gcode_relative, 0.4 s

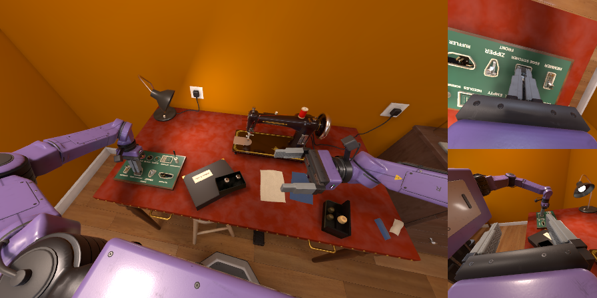R 382 -72 332, -21 97 -7, 98 22 1, 94. L 413 523 45, -25 -5 -97, -14 99 -2, 8. Base. Camera 124 20 694, 61 16 -78, 26 -97 0

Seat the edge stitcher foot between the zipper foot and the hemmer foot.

T2 G91 G1 X0.2 Y0.1 Z-2.8 A0.1 B0.0 C0.1 S0.4
